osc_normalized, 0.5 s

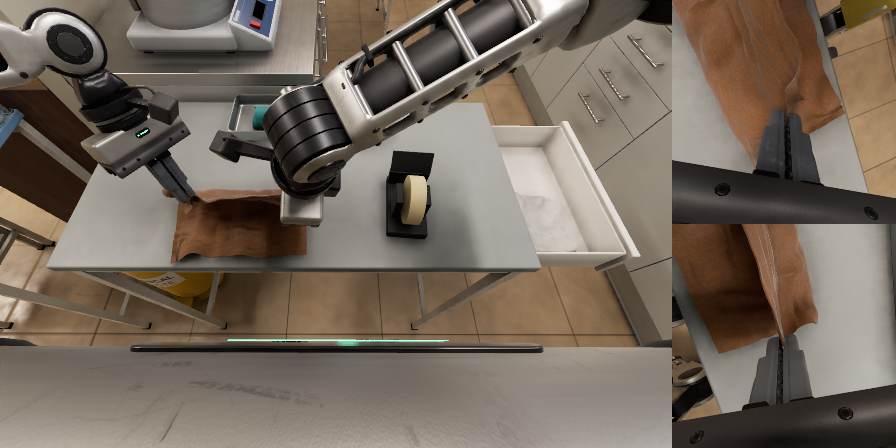R 342 58 886, 32 17 -93, 95 -1 32, 2. L 357 244 880, -28 -23 -93, -84 53 12, 2. Base. Head 0 62. Camera 104 0 1250, 47 0 -88, 0 -100 0

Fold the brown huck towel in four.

[-0.157, 0.015, -0.142, 0.004, -0.184, 0.005, 1.00, -0.123, -0.005, -0.110, 0.335, 0.030, -0.187, 0.98, 0.000, 0.000, 0.000, 0.000, 0.000]
